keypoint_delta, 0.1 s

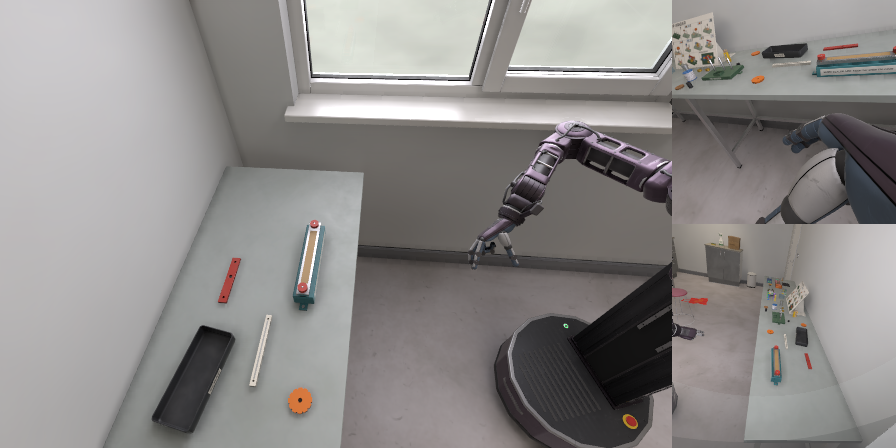R 372 783 478, 6 62 -78, -98 17 5, 81, tips 13 -11 103, 20 89 104, 5 90 105, -9 33 56, -18 33 50. Base. Camera 942, -3 78 62, 100 4 0

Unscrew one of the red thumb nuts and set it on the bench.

R500509500500500499500500499t500500500i500500500m500500500r500500500l500500500
